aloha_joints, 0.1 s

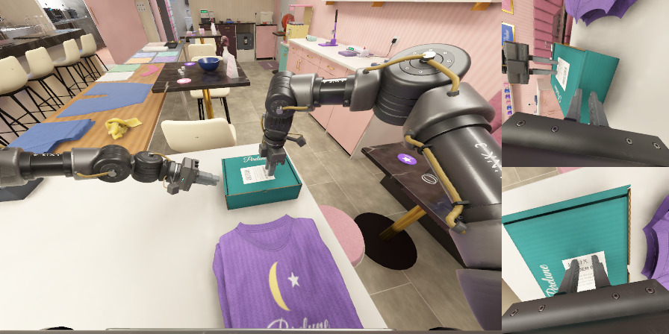R joints 108 7 -111 84 -70 21 66, 560 -67 102, -1 5 -100, -98 -21 0, 24. L joints 95 51 -120 113 -8 12 -16, 517 130 91, 17 -85 -50, -9 49 -86, 14. Torso joints 626. Base. Head 0 45. Camera 131 1 544, 71 0 -71, 0 -100 0
[1.661, 0.887, -2.089, 1.974, -0.138, 0.214, -0.278, 0.13, 1.882, 0.128, -1.940, 1.472, -1.223, 0.361, 1.144, 0.22, 0.626, 0.000, 0.000, 0.000, 0.001, 0.785]

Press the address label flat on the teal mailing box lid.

[1.626, 0.865, -2.088, 1.942, -0.126, 0.222, -0.293, 0.13, 1.880, 0.129, -1.942, 1.470, -1.223, 0.362, 1.142, 0.22, 0.626, 0.000, 0.000, 0.000, 0.002, 0.785]
